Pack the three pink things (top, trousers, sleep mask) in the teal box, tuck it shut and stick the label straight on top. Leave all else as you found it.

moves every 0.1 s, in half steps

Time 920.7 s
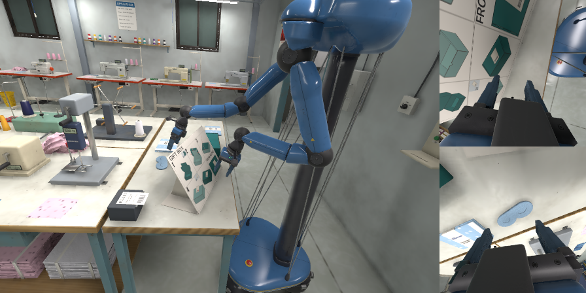C526 R436645523464593500481492402094e535576533 L510647463466593509593535488056e598588415

hold
hold
hold
hold
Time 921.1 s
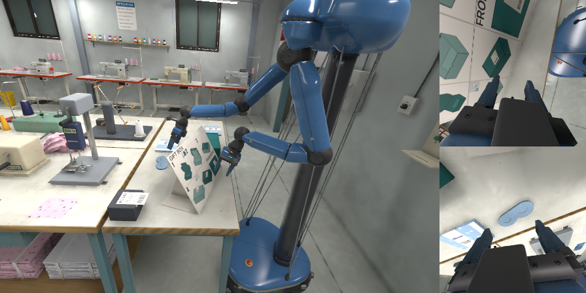C526 R436645524464593499481492402094e535576534 L510647464466593509593535488056e597588415

hold
hold
hold
L474472489504504499500
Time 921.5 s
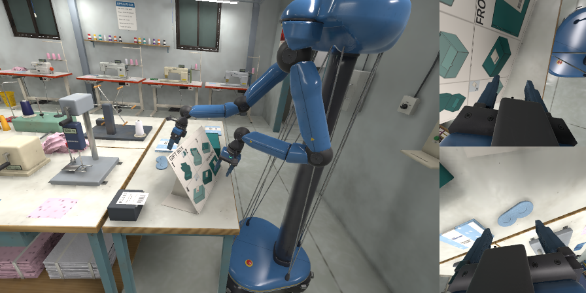C526 R436645524464593500481492402094e535576533 L510647463466593509593535488056e598588415

L446444473507508496500
L433430464510510496500
L427428458513510496500
L422430449513510499500
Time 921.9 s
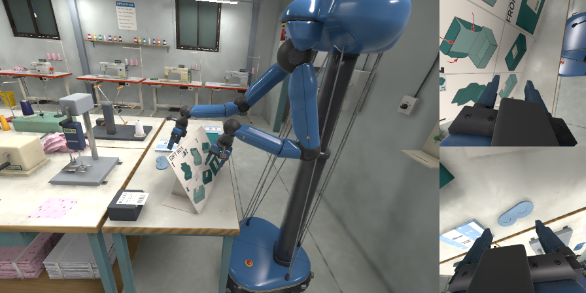C526 R436645524464593500481492402094e536576533 L496633456469593519593534485056e592593433

L421438439513510502500
L428456425518508508500
L436474410520506517500
L445490399520504525500
